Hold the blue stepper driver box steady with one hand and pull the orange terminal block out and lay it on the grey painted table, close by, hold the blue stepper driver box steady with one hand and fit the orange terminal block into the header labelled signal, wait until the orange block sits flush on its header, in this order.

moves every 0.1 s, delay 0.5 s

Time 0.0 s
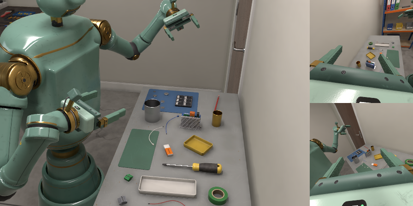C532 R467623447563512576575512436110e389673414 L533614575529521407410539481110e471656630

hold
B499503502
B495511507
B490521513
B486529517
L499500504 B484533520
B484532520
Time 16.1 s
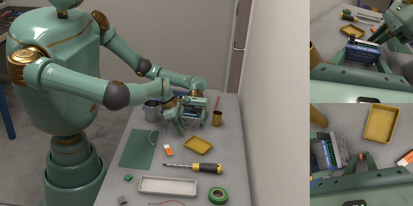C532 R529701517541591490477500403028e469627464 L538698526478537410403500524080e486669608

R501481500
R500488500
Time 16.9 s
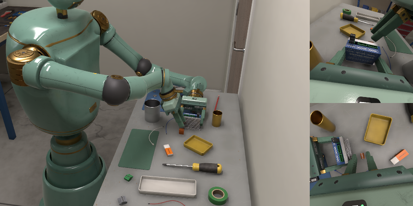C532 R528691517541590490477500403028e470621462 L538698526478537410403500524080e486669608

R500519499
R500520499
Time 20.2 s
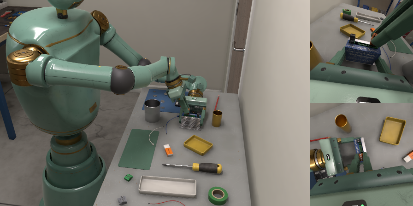C532 R535685530542590490477500403012e473620477 L538698526478537410403500524080e486669608

R500502500
R500503500
R500504500
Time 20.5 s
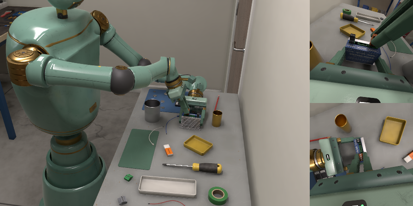C532 R534685530542590490477500403012e473620477 L538698526478537410403500524080e486669608

R500505500
R500507500
R500509500
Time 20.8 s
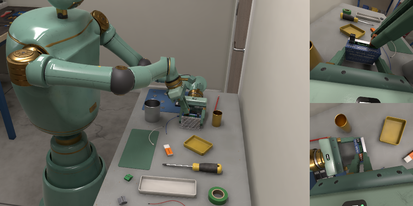C532 R534686530542590490477500403012e473620477 L538698526478537410403500524080e486669608

R500511500
R500513500
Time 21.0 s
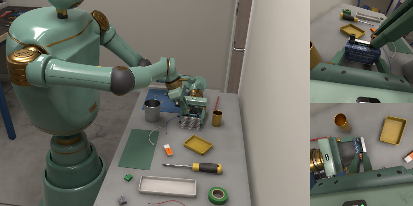C532 R534686530542590489477499403012e473621477 L538698526478537410403500524080e486669608

R500514500
R500515500
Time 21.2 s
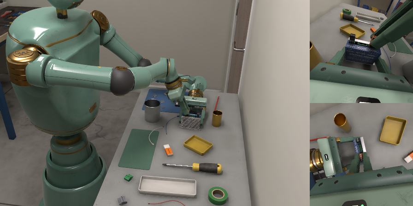C532 R534687530542590490477500403012e473621477 L538698526478537410403500524080e486669608

R500513500
R500509500
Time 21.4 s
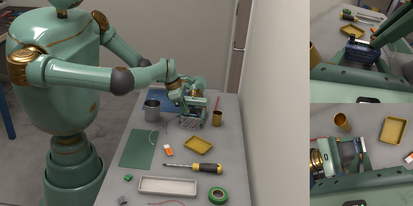C532 R534687530543590490477500403012e472621477 L538698526478537410403500524080e486669608

R500505500e500498501
R500500500
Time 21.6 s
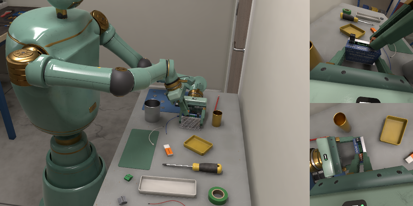C532 R534688530543590490477500403012e472622477 L538698526478537410403501524080e486669608

R500497500
R500496500
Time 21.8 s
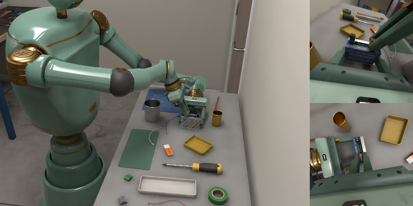C532 R534688530543590490477500403012e472622477 L538698526478537410403501524080e486669608

hold
hold
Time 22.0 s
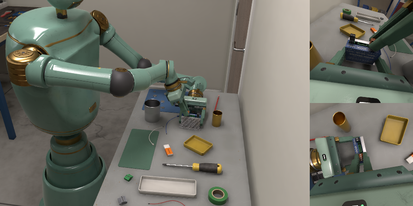C532 R534688530543590490477500403012e472622477 L538698526478537410403500524080e486669608

R500499500 L499505501502500500500
R500501500500501500516 L500501501501500500520
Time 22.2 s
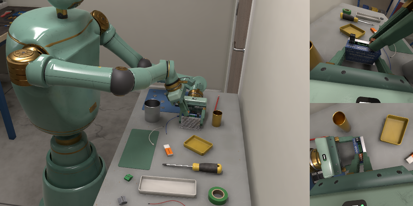C532 R534688530542590490477500403012e473621477 L538698526478537410403500524080e486669608

L500500501
L500498500500500500500
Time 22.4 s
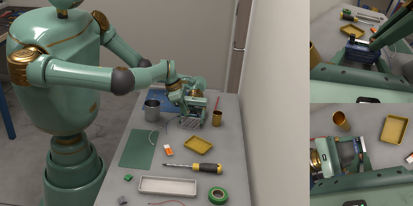C532 R534688530541590490477500403012e473621477 L538698526477537410403500524080e486669608

hold
R499500500 L499499501
R499494500 L501497506
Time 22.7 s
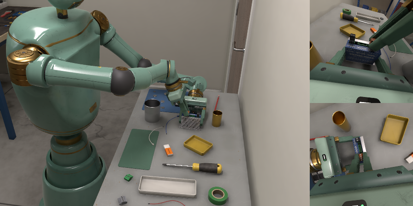C532 R534688530542590490477500403012e473621477 L538698526477538410403500525084e486669608

R499485500 L503492513
R499475500 L505485521
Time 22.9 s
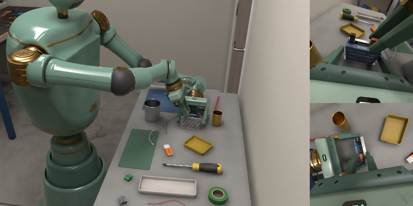C532 R535688530541590490476500403028e473621477 L538698526477537410403500524100e486669608

R499468501500500500522 L506480525
R498465502 L505475525
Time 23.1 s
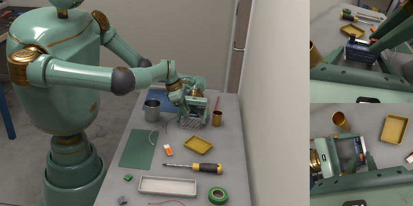C532 R534688530541590490476500403028e473621477 L538698526477537410403500525100e486669608

R497465501 L505472522
R496469501 L504473517
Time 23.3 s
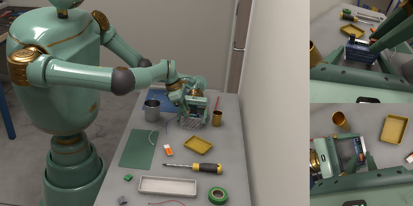C532 R534685530541590490476500403028e473619477 L539696529477538410403500525100e486669610

R497477501 L503479512
R498485500 L501486508
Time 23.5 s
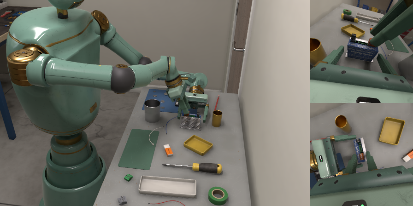C532 R534679530542590490476500403048e473616476 L540692534477538410403500524100e487667614

R498491500 L501491505
R499495500
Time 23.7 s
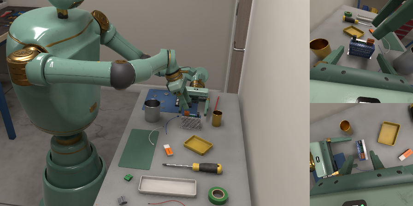C532 R534673531542590490476500403050e473611475 L541688538478538410403500524100e487665618

L500498501
hold
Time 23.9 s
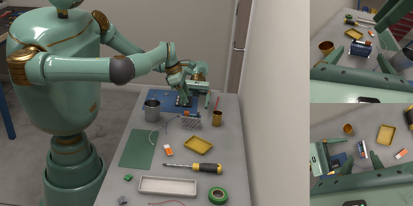C532 R533667531542590490476500403050e473608475 L542683541477538410403500524100e488664621

R499500500
hold
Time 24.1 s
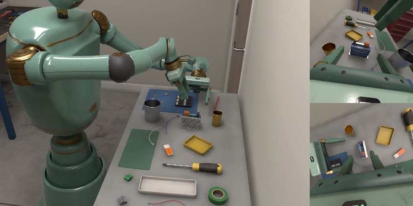C532 R533665531541590490476500403050e473607475 L542680543477538410403500524100e488663622

hold
hold
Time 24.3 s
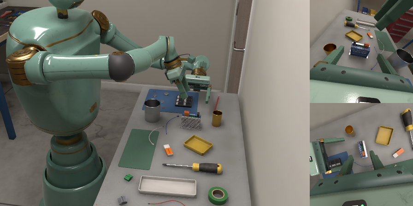C532 R533664531541590490476500403050e473607475 L542680543477538410403500525100e488663622

hold
hold
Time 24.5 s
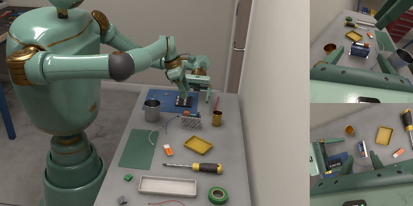C532 R533664531541590490476500403050e473607475 L542680543477538410403500525100e488663622

hold
hold
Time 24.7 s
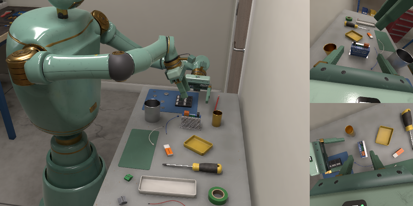C532 R533664531541590490476500403050e473607475 L542680543477538410403500525100e488663622

hold
hold
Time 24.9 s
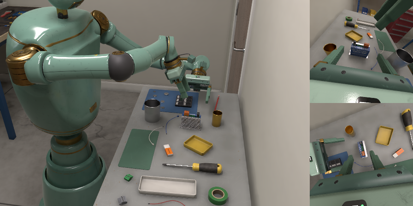C532 R533664531541590490476500403050e473607475 L542680543477538410403500525100e488663622

hold
hold
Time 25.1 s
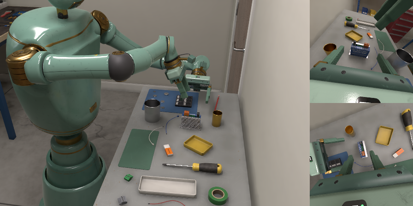C532 R533664531541590490476500403050e473607475 L542680543477538410403500525100e488663622

hold
hold
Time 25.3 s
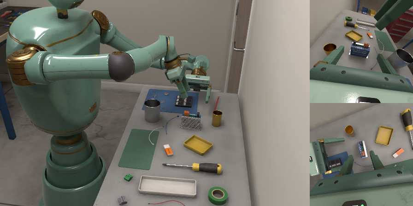C532 R533664531541590490476500403050e473607475 L542680543477538410403500525100e488663622

hold
hold
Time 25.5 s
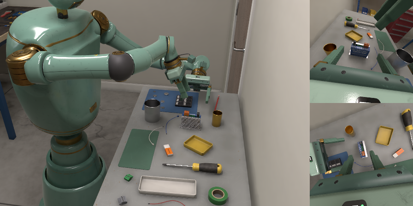C532 R533664531541590490476500403050e473607475 L542680543477538410403500525100e488663622

hold
hold
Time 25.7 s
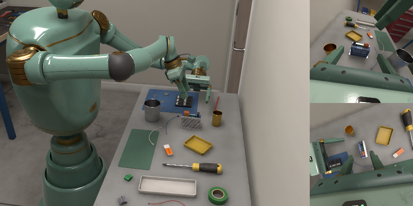C532 R533664531541590490476500403050e473607475 L542680543477538410403500525100e488663622

done
